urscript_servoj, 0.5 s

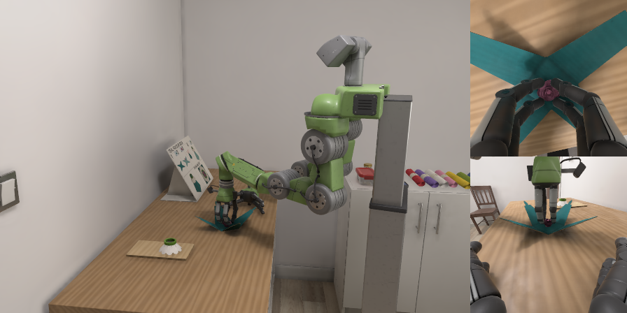R joints 23 8 53 14 125 -140 32, 511 -139 33, -2 98 -21, 100 2 0, 126, tips 18 -101 127, 18 102 129, -18 98 133, -18 -102 129. L joints -23 -6 85 22 45 -126 152, 507 18 29, 0 0 -100, -10 -100 0, 8, tips 19 10 145, 18 -14 146, -18 -14 146, -18 15 147. Torso joints 615. Base. Camera -142 1403 657, 39 -89 -22, -91 -40 0
servoj([0.4064, 0.1337, 0.9294, 0.2358, 2.1808, -2.4517, 0.5653]) # right
rq_move(0) # right
set_thumb([0.018, -0.101, 0.127]) # right
set_index([0.018, 0.102, 0.129]) # right
set_middle([-0.018, 0.098, 0.133]) # right
set_ring([-0.018, -0.102, 0.129]) # right
servoj([-0.3959, -0.0995, 1.4812, 0.3837, 0.7840, -2.2052, 2.6478]) # left
rq_move(238) # left
set_thumb([0.019, 0.010, 0.145]) # left
set_index([0.018, -0.014, 0.146]) # left
set_middle([-0.018, -0.014, 0.146]) # left
set_ring([-0.018, 0.015, 0.147]) # left
set_torso([0.615])
set_base([0.000, 0.000, 0.0000])

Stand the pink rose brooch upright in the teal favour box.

servoj([0.3374, 0.0471, 0.9617, 0.3000, 2.1385, -2.3460, 0.5307]) # right
set_thumb([0.018, -0.101, 0.128]) # right
set_middle([-0.018, 0.103, 0.129]) # right
servoj([-0.3959, -0.1052, 1.4801, 0.3878, 0.7807, -2.1991, 2.6441]) # left
rq_move(255) # left
set_thumb([0.018, 0.004, 0.142]) # left
set_index([0.018, -0.001, 0.141]) # left
set_middle([-0.018, -0.001, 0.141]) # left
set_ring([-0.018, -0.001, 0.141]) # left
set_base([0.000, 0.000, -0.0001])
